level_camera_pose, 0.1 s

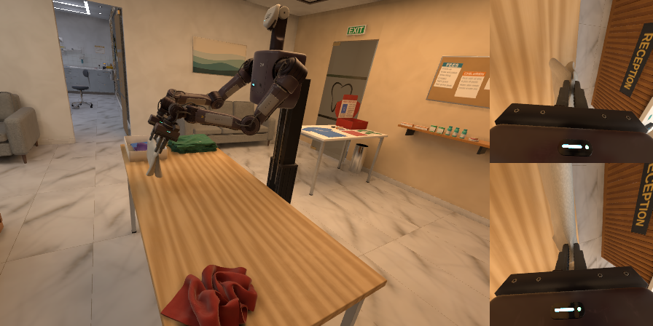R -465 396 1243, -37 91 -19, -81 -41 -42, 8. L -374 396 1070, -36 91 -19, -81 -41 -42, 8. Base. Camera 1423, 4 36 93, 99 -11 0
R384599561463591481419459458008 L406599517464591481419459458008 B500500500

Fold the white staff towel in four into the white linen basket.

R377594559463590476424456452006 L403594518463590476425456451005
